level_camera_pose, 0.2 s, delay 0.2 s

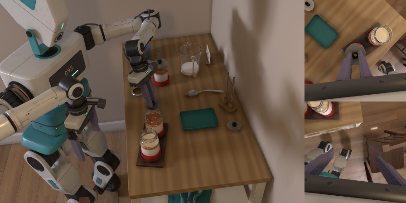R -299 901 788, 0 100 0, -25 0 -97, 128. L -77 958 1046, 18 97 -13, -57 0 -82, 18. Base. Camera 1163, -5 67 74, 100 8 0
R425725447500600500475500403128 L481739512518597487443500418018 B500500500

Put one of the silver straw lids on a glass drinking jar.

L480751512518597487443500418000
